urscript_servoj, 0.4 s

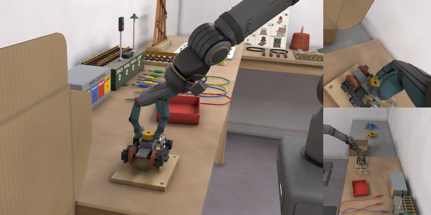R joints -32 5 -6 122 -35 22 51, 454 162 87, -1 0 -100, 100 7 -1, 18, tips 14 25 104, 14 57 105, 3 54 104. Torso joints 496. Base. Camera 274 865 404, 21 -92 -34, -97 -23 5
servoj([-0.5500, 0.0790, -0.1013, 2.1368, -0.6041, 0.3848, 0.8820])
rq_move(199)
set_thumb([0.014, 0.025, 0.104])
set_index([0.014, 0.057, 0.105])
set_middle([0.003, 0.054, 0.104])
set_torso([0.496])
set_base([0.000, 0.000, 0.0000])

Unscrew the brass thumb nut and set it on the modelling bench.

servoj([-0.1551, 0.0960, 0.1388, 2.1163, 0.4617, 0.3447, -0.6652])
rq_move(247)
set_thumb([0.017, 0.052, 0.092])
set_index([0.017, 0.036, 0.098])
set_middle([0.004, 0.047, 0.101])
set_base([0.000, 0.000, 0.0001])
